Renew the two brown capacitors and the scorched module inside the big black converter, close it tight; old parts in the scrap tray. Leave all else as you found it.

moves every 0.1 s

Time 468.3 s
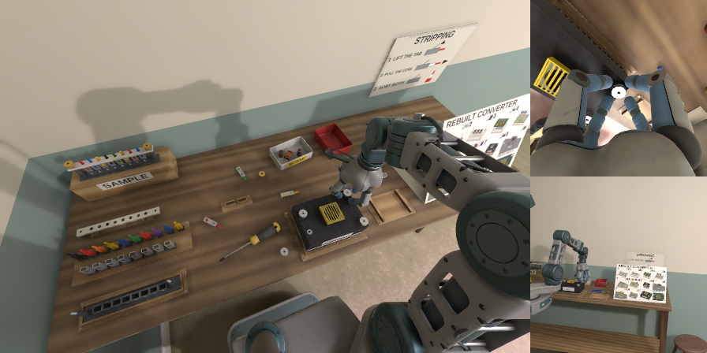C558 R566647327500600500592500539037t500473657i528500657m500528657r472500658e567550263 E570558

R500500500500438500500
R500500500500438500500
R500500500500437500500
R501500500500437500500
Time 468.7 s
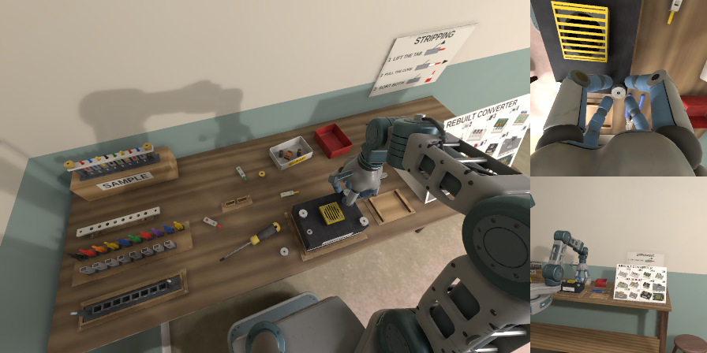C558 R566647328500600500527499596037t500473657i528500657m500528657r472500658e569550262 E570558

R500500500500438500500
R500500499499438500500
R500499500499438500500
R500500500500438500500
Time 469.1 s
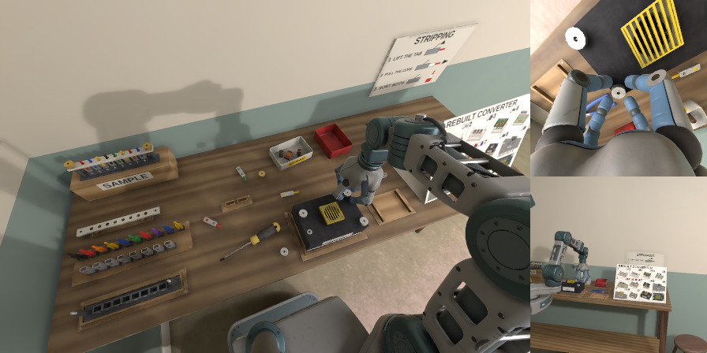C558 R566647327500600500442500581037t500473657i528500657m500528657r472500658e571551262 E570558

R500500500500438500500
R500500500500438500500
R500500500500437500500
R500500500500437500500
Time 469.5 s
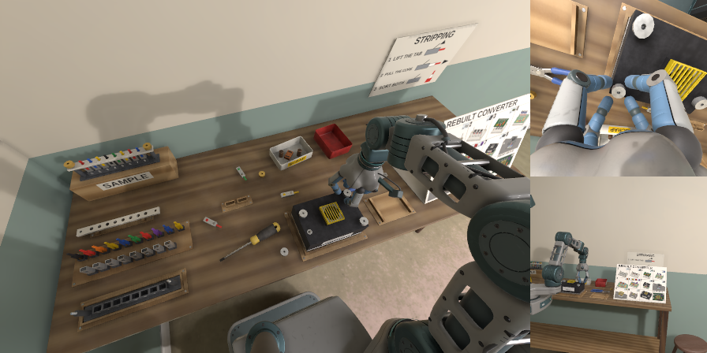C558 R566647328500600500400500505037t500473657i528500657m500528657r472500658e572552262 E570558

R500499499500438500500
R500500500500438500500
R500500500501438500500
R501500500500442500500
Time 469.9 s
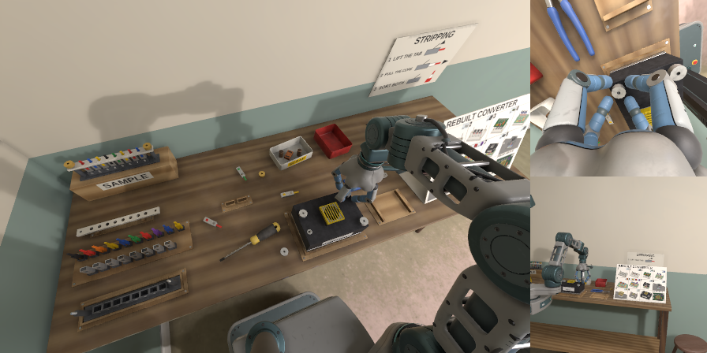C558 R566647328500600499426500433037t500473657i528500657m500528657r472500658e573553262 E570558

R500499500500462500500
hold
hold
hold
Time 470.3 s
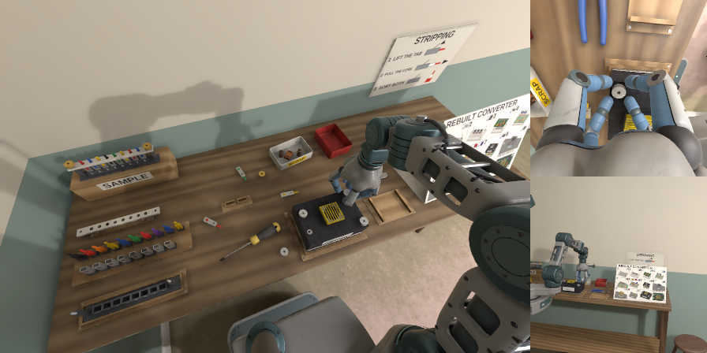C558 R566647328500600500462500408037t500473657i528500657m500528657r472500658e573554262 E570558

R500500499500500500500
Rt500504500i495500500m500495500r506500500
R500501500500498500500
R500502500500497500500t500504500i495500500m500495500r506500500
R500502500500497500500t500504500i495500500m500495500r506500500
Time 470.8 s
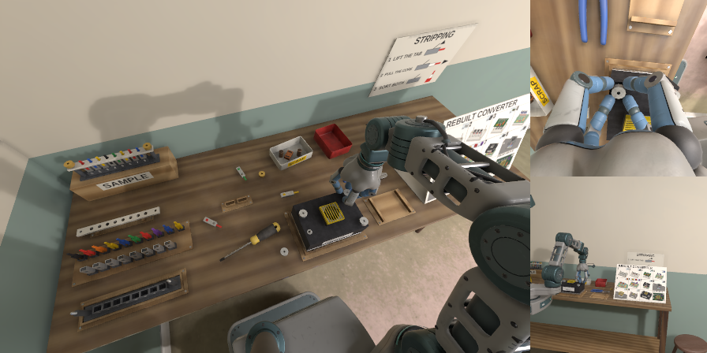C558 R566647327500600500464500407028t500476657i523500658m500523658r478500658e573554262 E570558

Rt500504500i495500500m500495500r506500500
Rt500504500i495500500m500495500r506500500
R501500500500504500500i499500500m500495500r500500499
R501501500500525500500t500505498i491500496m500492496r509500495
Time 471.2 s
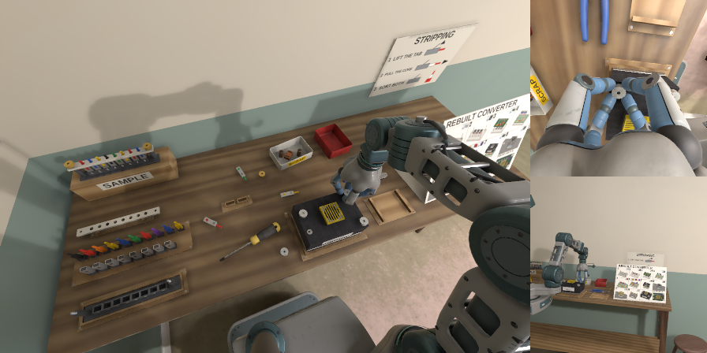C558 R566647327500600500464500407022t500479658i521500658m500520658r480500659e573554262 E570558

R500501500500548500500t500513493i477500488m500479488r523500487
R500501500500560500500t500521487i467500478m500467478r535500477
R500500500500563500500t500523486i465500476m500466476r536500475
R500500500500563500500t500522487
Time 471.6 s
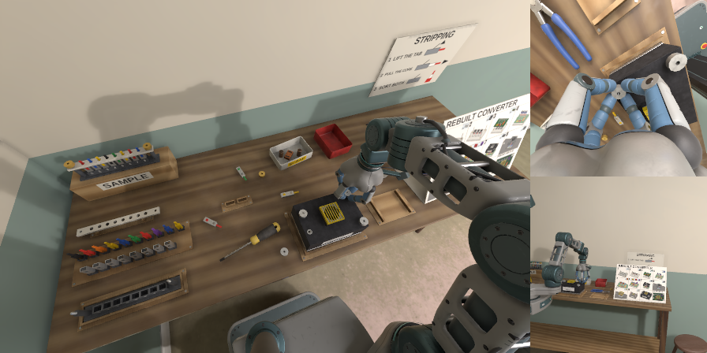C558 R566648327500600500409500458018t500482656i518500657m500518657r482500657e572553262 E570558

R500499500500563500500t500521487
R500499500500562500500
R500499500500562500500r535500476
R500499499500563500500e500500500
